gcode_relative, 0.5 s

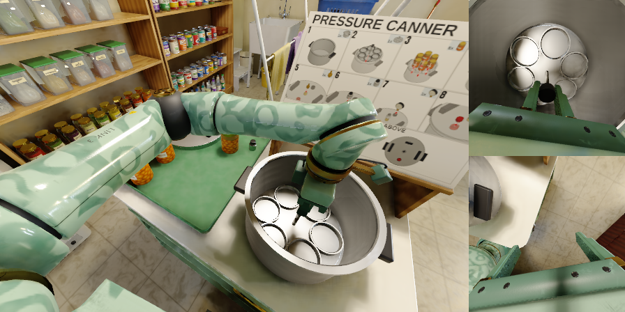R 366 -369 200, 0 1 -100, 42 -91 -1, 110. L 425 -51 114, -1 -1 -100, -99 11 1, 27. Base. Head 21 46. Camera 185 28 474, 65 24 -72, 35 -94 0

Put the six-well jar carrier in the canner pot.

T2 G91 G1 X-0.2 Y0.0 Z-0.5 A-0.1 B-0.4 C0.0 S56.4
